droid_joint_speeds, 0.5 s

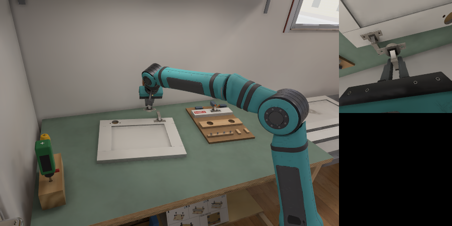R joints -22 19 82 -20 57 44, 896 260 928, 46 -13 -88, 26 96 0, 15. Base. Camera -96 700 1512, 75 -43 -50, -45 -89 8

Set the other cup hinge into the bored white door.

[0.00, 0.00, 0.00, 0.00, 0.00, 0.00, 1.00, 0.026, 0.256, -0.004]
